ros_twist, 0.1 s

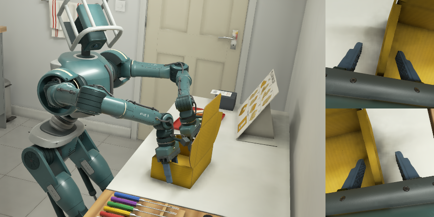R 531 -204 834, 32 -9 -94, -5 -100 8, 60. L 542 47 839, 33 8 -94, -4 -99 -10, 67. Base. Camera 929 -1521 1609, -31 88 -35, 93 36 9

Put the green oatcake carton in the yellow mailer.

right_twist: {linear: {x: -0.054, y: 0.011, z: 0.172}, angular: {x: 0.17, y: 0.13, z: 0.00}}
right_gripper: {position: 0.061}
left_twist: {linear: {x: -0.080, y: 0.003, z: 0.203}, angular: {x: -0.22, y: 0.22, z: 0.00}}
left_gripper: {position: 0.080}
cmd_vel: {linear: {x: 0.000, y: 0.000}, angular: {z: 0.00}}
